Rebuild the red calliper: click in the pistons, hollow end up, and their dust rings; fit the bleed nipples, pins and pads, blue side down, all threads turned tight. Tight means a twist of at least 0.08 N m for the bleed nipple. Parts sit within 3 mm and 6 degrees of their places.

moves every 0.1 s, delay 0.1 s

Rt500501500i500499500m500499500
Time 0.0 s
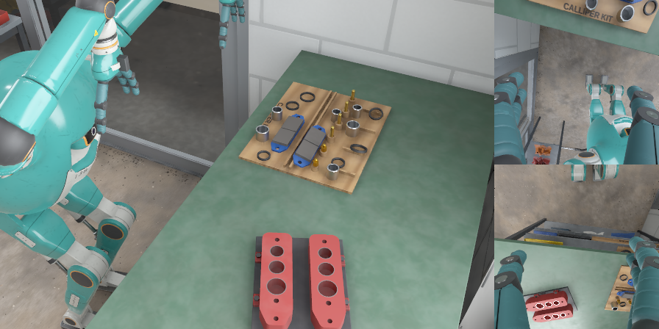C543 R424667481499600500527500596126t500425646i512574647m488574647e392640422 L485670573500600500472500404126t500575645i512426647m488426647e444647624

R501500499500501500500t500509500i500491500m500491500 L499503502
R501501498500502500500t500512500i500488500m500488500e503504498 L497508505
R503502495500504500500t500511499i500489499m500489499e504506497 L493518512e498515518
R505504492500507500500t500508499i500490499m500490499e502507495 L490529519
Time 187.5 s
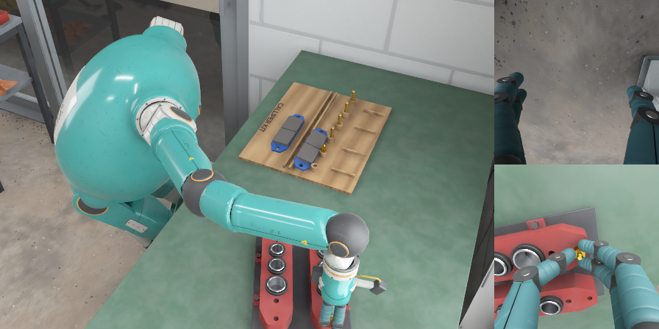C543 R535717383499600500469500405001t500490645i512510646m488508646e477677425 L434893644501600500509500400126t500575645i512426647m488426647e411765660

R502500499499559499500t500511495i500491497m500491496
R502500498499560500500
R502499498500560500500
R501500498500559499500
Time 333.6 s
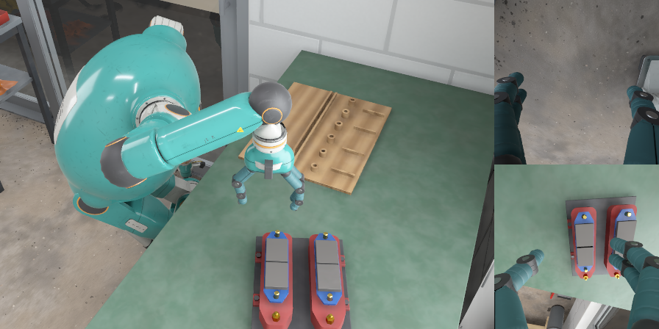C543 R505680427501600502600499494084t500449646i512550647m488550647e440658429 L434893644501600500509500400126t500575645i512426647m488426647e411765659

R497481509e498482513
R499490504
hold
hold
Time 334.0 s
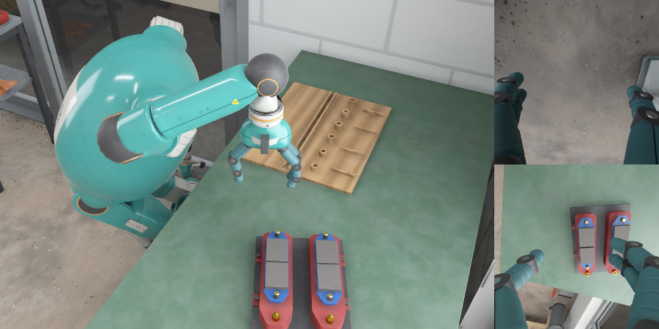C543 R504672432500600502600500494084t500449646i512550647m488550647e439650434 L434893644501600500509500400126t500575645i512426647m488426647e411765660

hold
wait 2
R500501499
hold
hold
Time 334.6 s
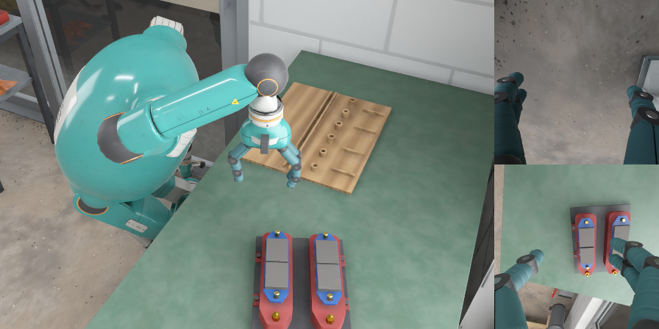C543 R504672431501600502600500494084t500449646i512550647m488550647e439650434 L434893644501600500509500400126t500575645i512426647m488426647e411765660

hold
hold
hold
hold
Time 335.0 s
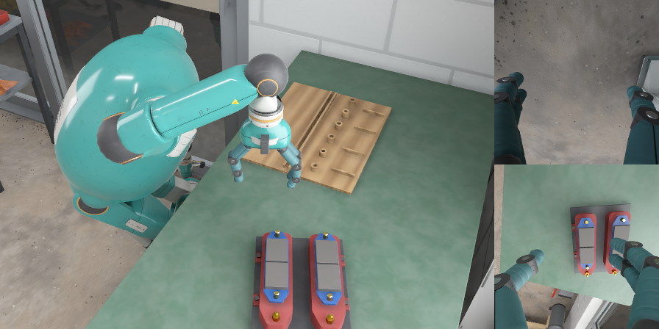C543 R504672431501600502600500494084t500449646i512550647m488550647e439650434 L434893644501600500509500400126t500575645i512426647m488426647e411765660

hold
hold
hold
hold
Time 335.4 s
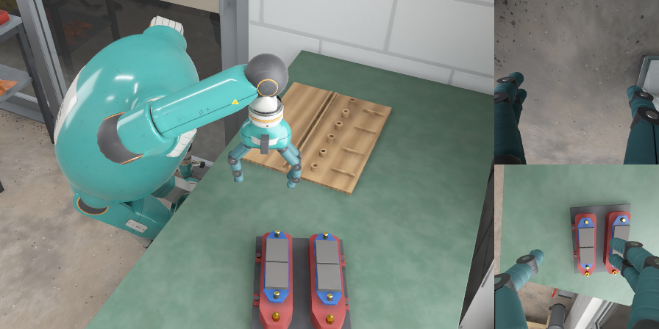C543 R504672431501600502600500494084t500449646i512550647m488550647e439650434 L434893644501600500509500400126t500575645i512426647m488426647e411765660

done
